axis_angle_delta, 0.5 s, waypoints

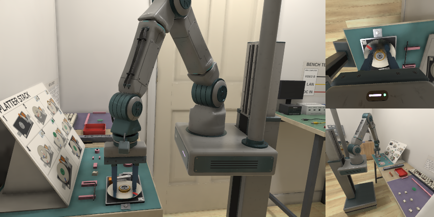R 370 314 28, 1 0 -100, 99 10 1, 42. Base. Camera 336 955 391, -10 -97 -22, -100 9 4

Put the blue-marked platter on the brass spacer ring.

position: 0.1 -1.5 3.0; rotation: 0.01 -0.04 -1.00 2.7; gripper: 8.2
base: 0.0 0.0 0.0
